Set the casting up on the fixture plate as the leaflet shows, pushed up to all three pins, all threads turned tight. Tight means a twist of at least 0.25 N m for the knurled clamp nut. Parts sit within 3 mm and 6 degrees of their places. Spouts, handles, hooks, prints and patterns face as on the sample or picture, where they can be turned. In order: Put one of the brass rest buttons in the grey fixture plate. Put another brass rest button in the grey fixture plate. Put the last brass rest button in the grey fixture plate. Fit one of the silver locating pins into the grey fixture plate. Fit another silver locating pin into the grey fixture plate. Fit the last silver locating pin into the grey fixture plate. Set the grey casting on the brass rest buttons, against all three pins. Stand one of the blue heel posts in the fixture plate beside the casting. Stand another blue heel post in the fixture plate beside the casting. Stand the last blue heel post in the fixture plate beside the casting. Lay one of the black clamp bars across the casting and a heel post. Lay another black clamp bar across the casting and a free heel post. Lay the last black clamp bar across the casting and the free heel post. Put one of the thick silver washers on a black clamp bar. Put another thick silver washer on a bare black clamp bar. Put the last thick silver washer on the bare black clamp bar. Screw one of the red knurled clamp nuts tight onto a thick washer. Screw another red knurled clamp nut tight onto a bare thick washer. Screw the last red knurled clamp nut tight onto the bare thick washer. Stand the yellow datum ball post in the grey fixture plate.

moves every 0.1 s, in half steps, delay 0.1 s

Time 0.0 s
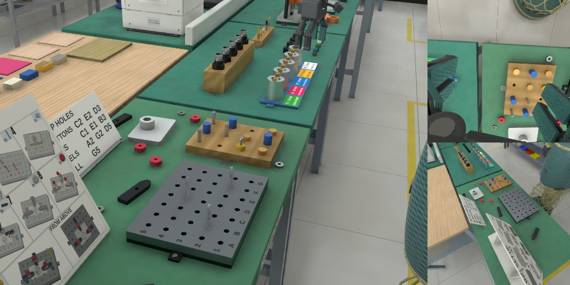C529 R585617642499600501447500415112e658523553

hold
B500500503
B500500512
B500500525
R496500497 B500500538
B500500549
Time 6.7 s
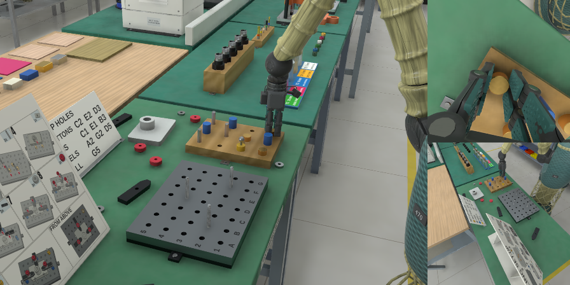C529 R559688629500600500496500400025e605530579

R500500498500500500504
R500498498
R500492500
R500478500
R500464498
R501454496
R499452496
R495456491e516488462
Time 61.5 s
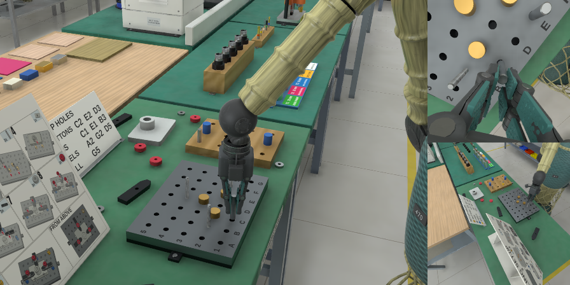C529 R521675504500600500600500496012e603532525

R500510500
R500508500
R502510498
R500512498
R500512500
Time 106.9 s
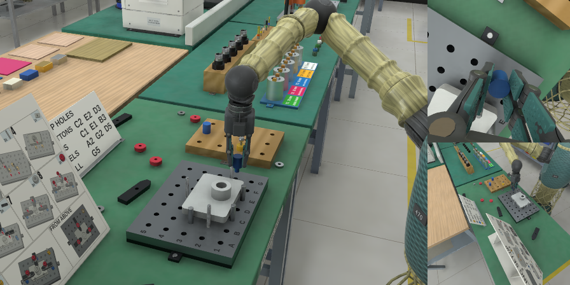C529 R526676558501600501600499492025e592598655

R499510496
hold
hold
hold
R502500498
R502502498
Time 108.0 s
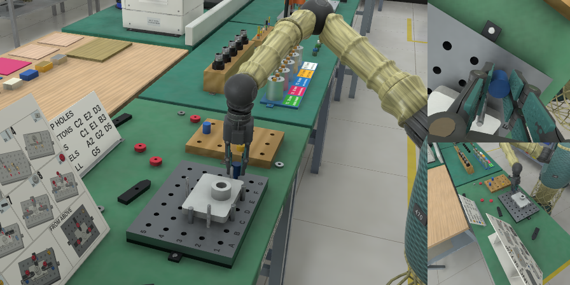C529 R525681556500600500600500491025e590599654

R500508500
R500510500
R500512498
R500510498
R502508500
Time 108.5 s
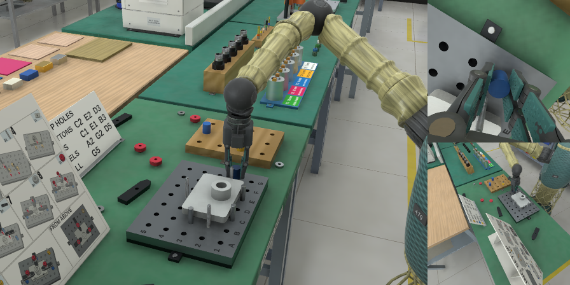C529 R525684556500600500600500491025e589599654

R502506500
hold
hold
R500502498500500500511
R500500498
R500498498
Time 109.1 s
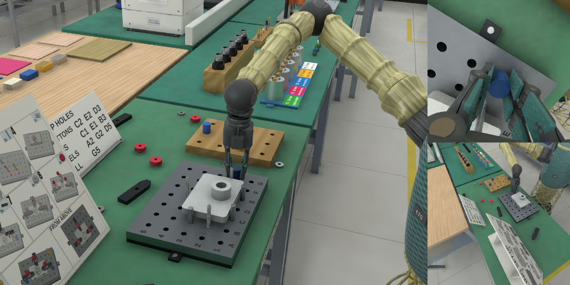C529 R525684556500600500600500491026e589599654

hold
R500490498e502504502
R500482500
R500472502
R500464502
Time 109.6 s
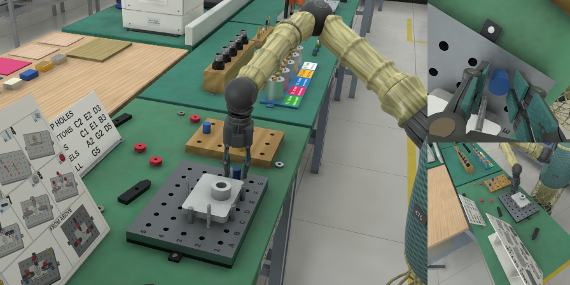C529 R525683556500600500600500491036e590600655

R500466510
R501472522
R502476537
R500478549500500500508e533524532
R500482561e539532537
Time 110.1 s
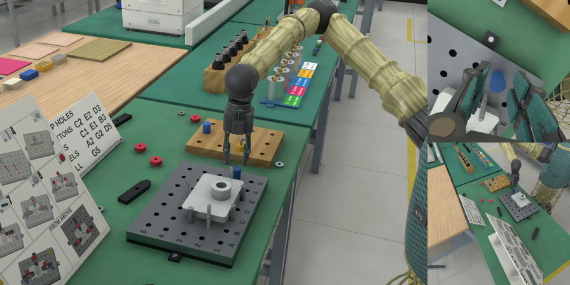C529 R525674561500600500600500491036e595599658

R501484569e544538539
R501486581
R501488593
R500490601
R500492605
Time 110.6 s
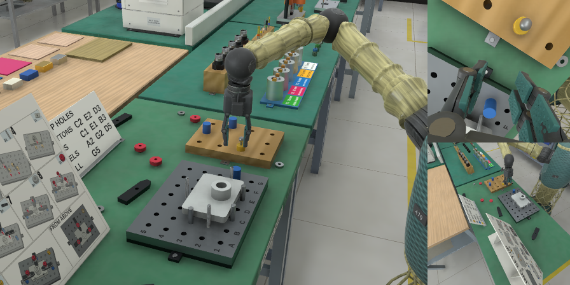C529 R526670582500600499600500491044e609611669

R500494605
R502494606
R502496606
R500500603
R499502595
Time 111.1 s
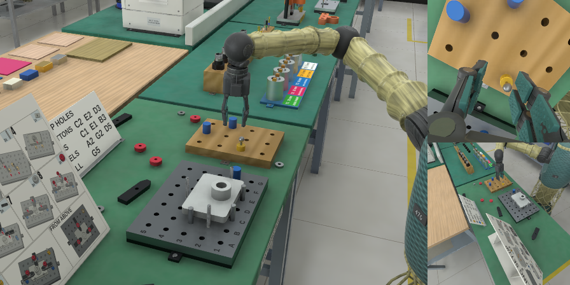C529 R526669611500600499600500491044e624629679

R500504587
R500506577
R502510567
R500514553
R500514538
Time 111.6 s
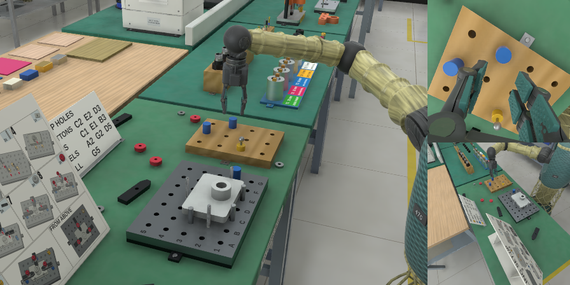C529 R526671634500600499600500491044e632642682

R500516524
R500516512
R500510502
R500502498
hold
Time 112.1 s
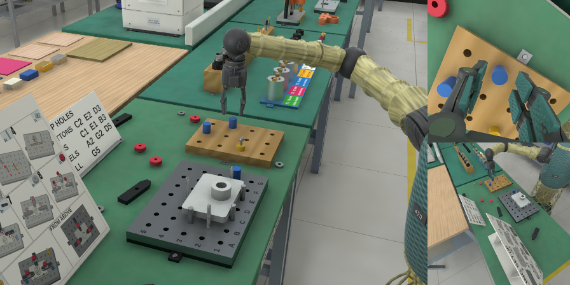C529 R526675641500600500600500491044e635647683

hold
hold
hold
R501498496
R501500496
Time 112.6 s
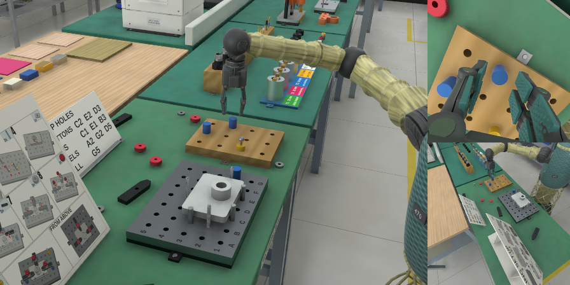C529 R526675641500600500600500491044e634646683

hold
hold
hold
R502510500
R502522500
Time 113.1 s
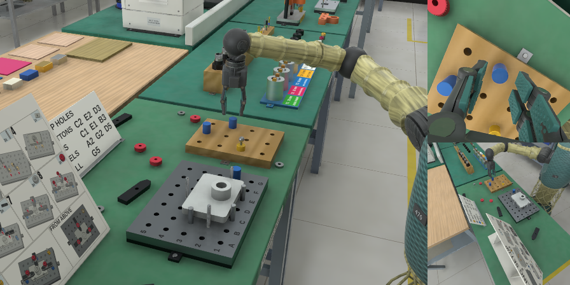C529 R526675640500600500600500491044e635646683

R502536500
R502542498
R501538496500500500500
R501526496
R503512496
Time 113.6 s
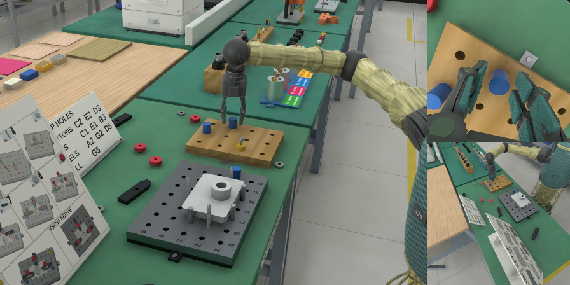C529 R526684641500600500600500491044e636650683

hold
R501498496
R501498496500500500474
hold
hold
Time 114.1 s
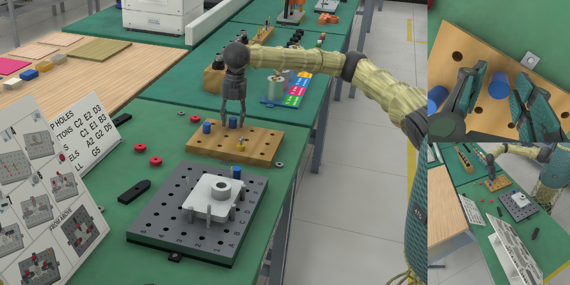C529 R526686641500600500600500491044e636650683

R500500498
hold
hold
hold
R500498500
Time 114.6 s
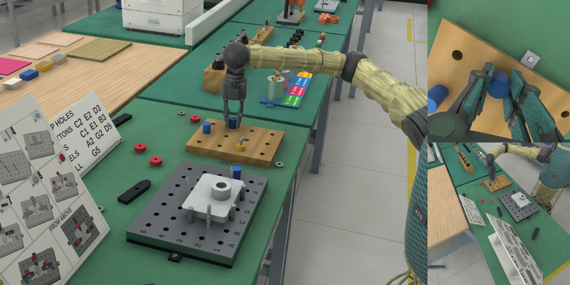C529 R526686640500600500600500491025e636650683

R500492500
R500478500
R500464498
R501458494
R497458491
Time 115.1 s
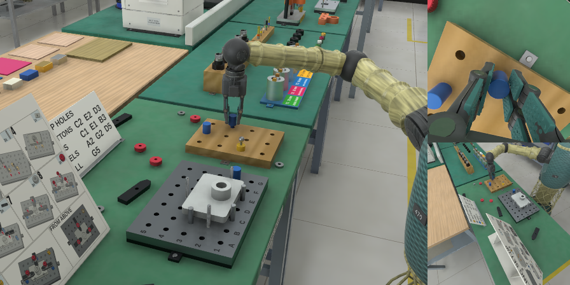C529 R526682641500600499600500491025e636649683

R493464481
R489470468500498500500
R483476455500494500500
R477478442500488500500
R474484431500484500500
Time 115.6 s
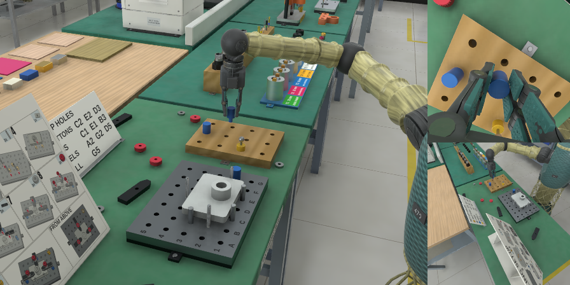C529 R524674635500600500600500493025e631640682

R471486425500480500500e458444483
R467490416500474500500
R462492407500470502500
R459494402498470502500
R457496402498470500500
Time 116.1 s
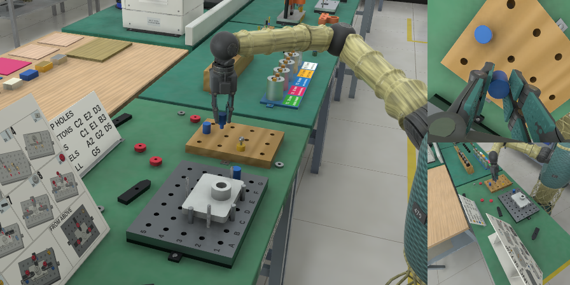C529 R515670614501600501599499514025e617621675

R457500402498468500500e429444452
R455502402498466502500e427450448
R455504404498468502500e428454444
R455500400498468502500e427458440
R458500396498468502500e427462436
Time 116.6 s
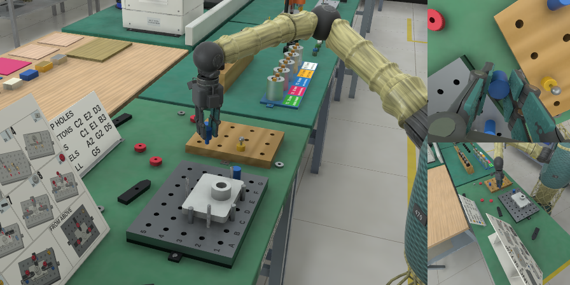C529 R503670587501600500591499542025e597604661

R458500396500468502500e428466432
R457502398500468502500e428474430
R455506402498468500500e428482428
R456508404498468500500e434488429
R462508409498470502500e440492432
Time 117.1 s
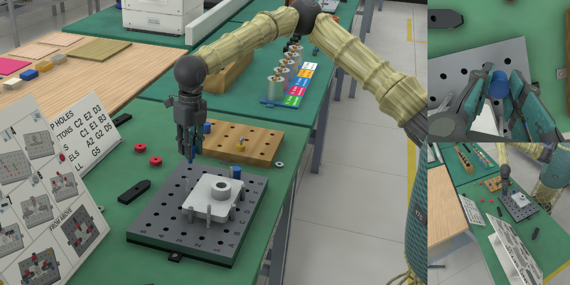C529 R491671559501600500574499567025e576595641

R466510418500476502500e447496437
R469512428500482502500e454500444
R474516445498488502500
R480516458498494502500
R488518474
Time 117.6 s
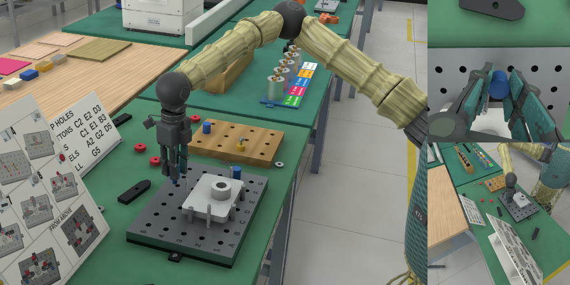C529 R482675539500600500559499581025e563594625

R493516483
R497510491
hold
hold
hold
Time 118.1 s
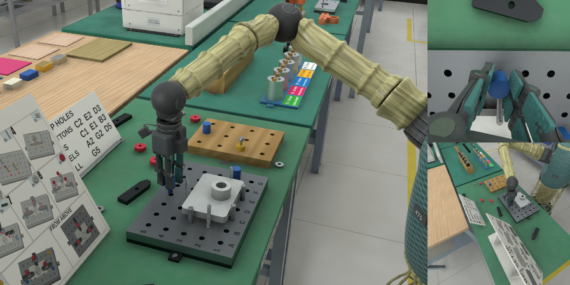C529 R480678534500600500558500582025e560595621

hold
hold
R502500500
R502500502
hold
hold
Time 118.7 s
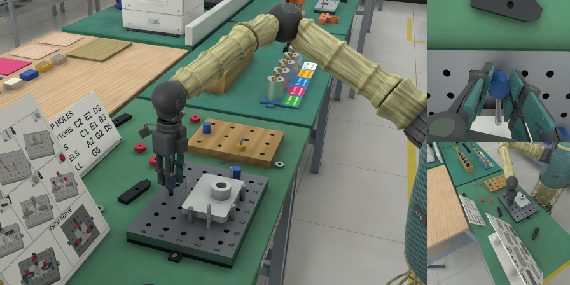C529 R480678535500600500558500581025e560595621

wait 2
R502502498
R502506498
R502508498
R500510498
R500510500
R500510500
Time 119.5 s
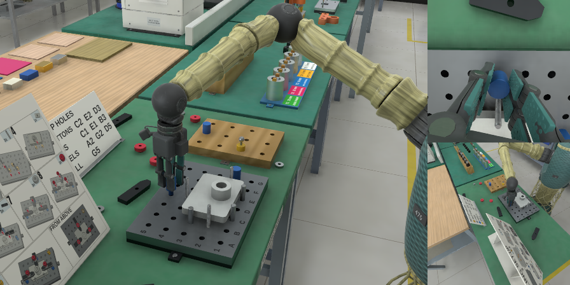C529 R480680535500600500558500582025e559596621

R500510500
R502510498
R502510498
R500508500
R500508500
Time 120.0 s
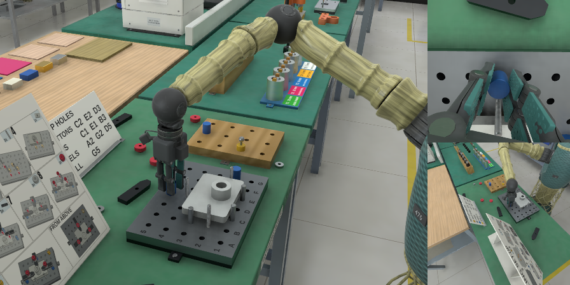C529 R480683535500600500558500582025e559597621

R500508500
Re498508502
hold
hold
hold
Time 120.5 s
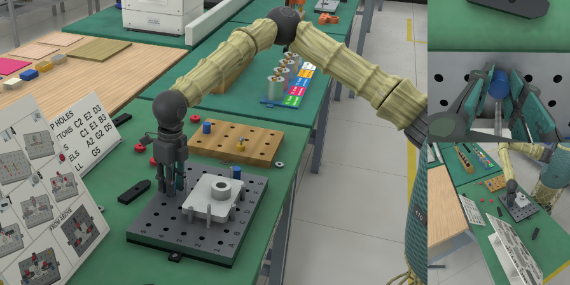C529 R480684535500600500558500582025e559598622

R500502500500500498511
R500500500
hold
R502498498
R502490498
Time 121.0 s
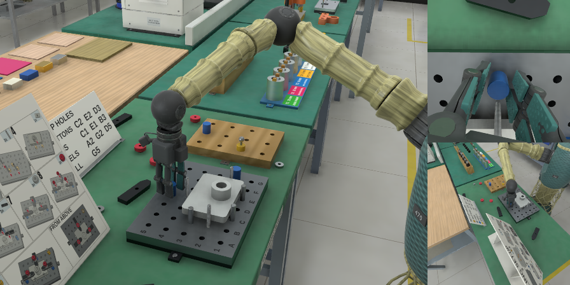C529 R480685535501600500558500581036e558598621

R500480498
R500466500
R500456500
R503458507
R506466515e514494516
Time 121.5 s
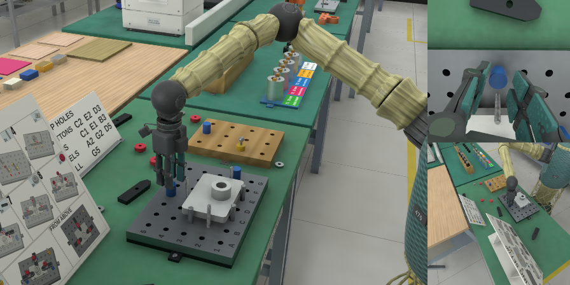C529 R480677535501600500558500581036e560595621

R507472530500502500500e520498527
R510478542500504500508e525498532
R514482555500510500500e532500542
R516484563502514500500e535502546
R519484574502518500500e542504553
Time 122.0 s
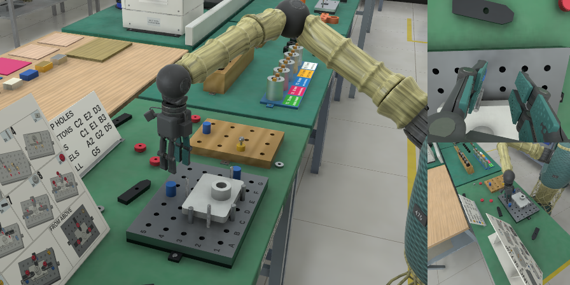C529 R483670546500600500562500578044e566594629

R521488584500520500500
R523490597500522500500
R526492605500524500500
R526496605500526498500e560526566
R526496605502526498500e559532562
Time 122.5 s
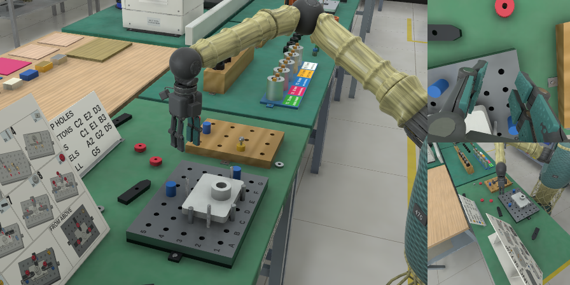C529 R489668572500600499577501564044e580596646

R526500605502524498500e560532558
R526498605502524500500e562534556
R527500608502526500500
R526502605502526500500
R523504599500524498500
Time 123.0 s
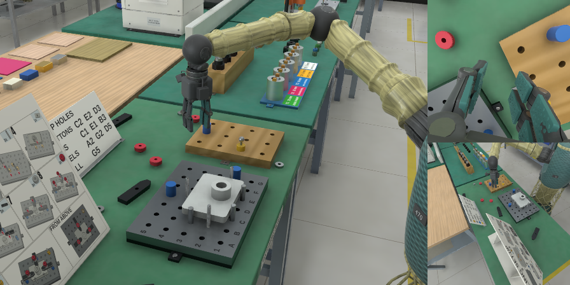C529 R496668601500600500590500544044e598606662

R522506593500522498500
R519510582502518500500e540542531
R517512572502514500500e534540526
R513514557502510500500e529534521
R511516544502508500500
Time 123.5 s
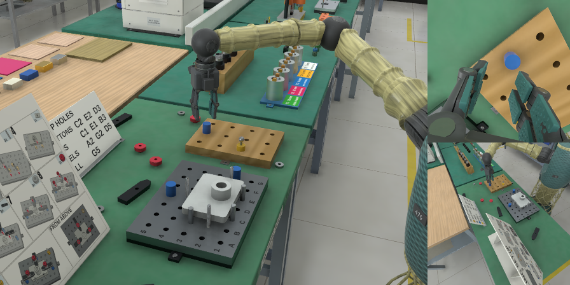C529 R502671624500600499596500528044e611617672

R507518530
R503518517
R501510506
hold
hold
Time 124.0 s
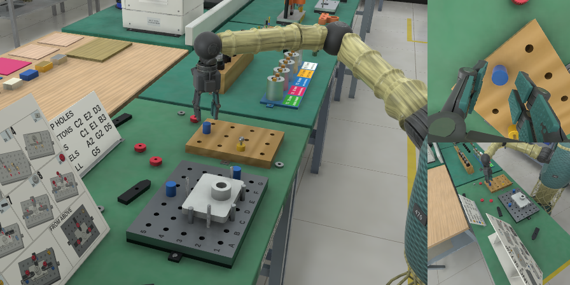C529 R503675630500600500597500525044e615622675

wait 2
R505510497
R507520495
R505534497
R503542496
R501538496
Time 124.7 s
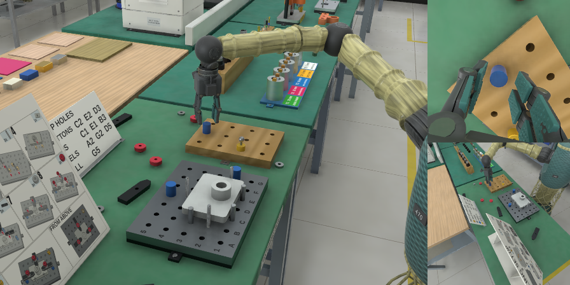C529 R504679630500600500597500525044e615623675

R500526498
R500512498500500500500
R502502498
hold
R500498498500500500475
hold
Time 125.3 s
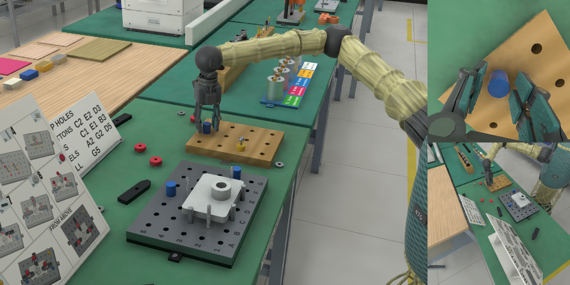C529 R504686629500600500597500525044e615625675

R500500498
hold
hold
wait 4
R500496500
R500492500
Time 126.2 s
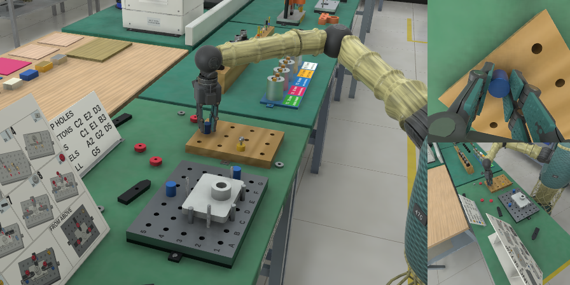C529 R504686629500600500597500525025e615624675

R500480498
R501466496
R501454496
R501452494
R502454488
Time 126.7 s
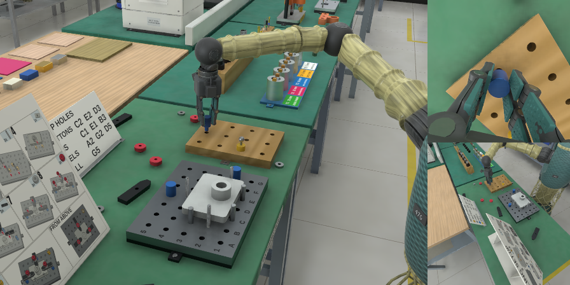C529 R504678629500600500597500525025e615623675

R501458482
R500464474
R500466464e483482489
R499468457500502500500e483482489
R501472454500504500500
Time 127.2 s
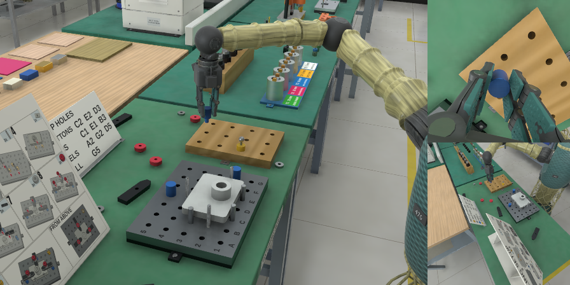C529 R504668622500600500597500525025e613618673

R501474443500504500500
R500474433500504500500
R499476427500506500500
R500478423500506500500
R501482419500506500500e468466473
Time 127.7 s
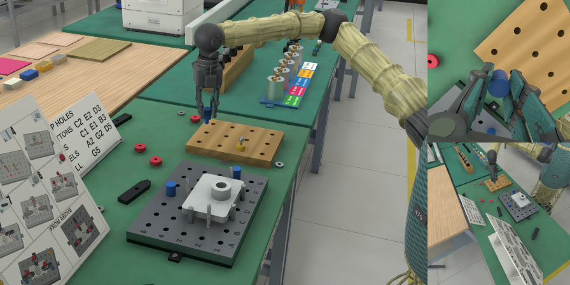C529 R504661606500600500598500521025e607610668

R500482413500506500500e463466468
R500484409498506500500e465462466
R501486407498506500500e462460462
R500488401500506500500e457458455
R498488394500508500500e454456448
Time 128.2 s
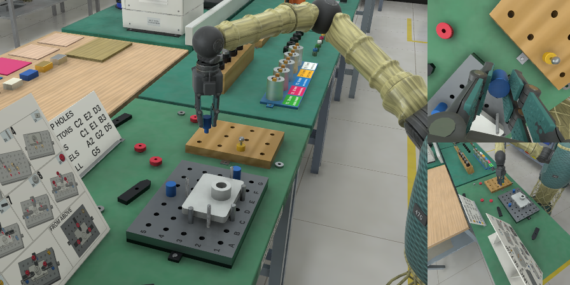C529 R504657582500600500599500515025e597599659

R499486391498508500500e452456444
R501486391498508500500e454458442
R501488391500508500500e453458436
R499488391500508502500e454460432
R499488392498508502500e456462430
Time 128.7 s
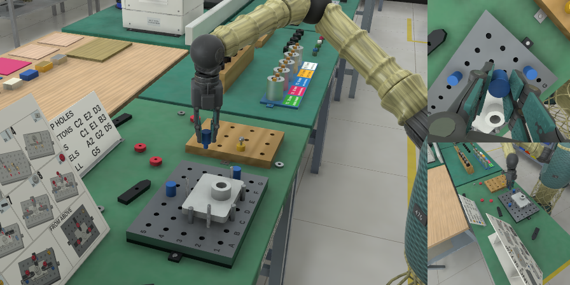C529 R503654552501600501600499507025e584587643

R500488397498508500500e458466431
R501492407500506500500e460472433
R499494417500506500500
R497496427
R498500433498504500500
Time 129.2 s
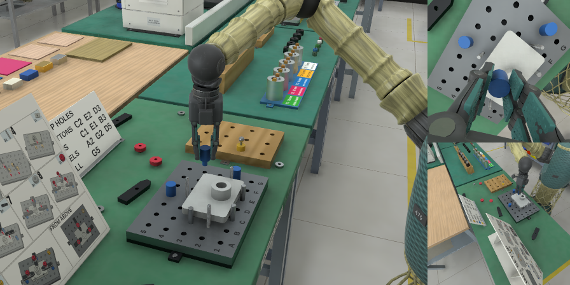C529 R503652526501600501600499501025e573578624

R501506431498506502500e473490451
R501508431500506502500e473492451
R500510433500504500500e474492449
R500512437498504500500e475494452
R499518443500504500500e477498454
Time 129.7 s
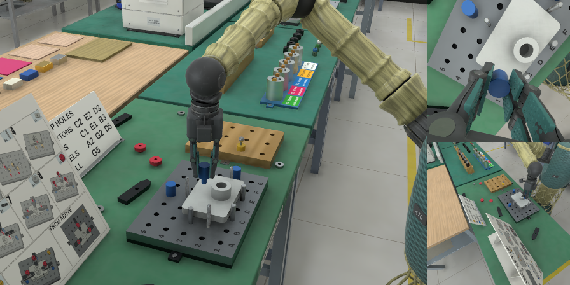C529 R503654508501600500600499497025e566574609

R500522447500504500500
R501526454500504500500
R501528458500504502500
R499532465
R501534470498502500500
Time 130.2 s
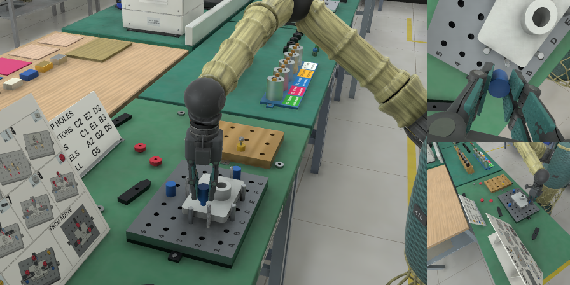C529 R503661495500600501600500493025e560574597

R500536476498502500500e482516483
R501540480500502500500e482518485
R501544484500502500500e484516485
R502544488e484516487
R501540494
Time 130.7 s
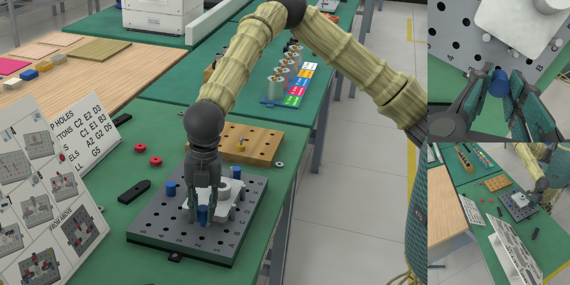C529 R503672489501600500600499491025e555577591

R500534498
R500520498
hold
hold
hold
hold
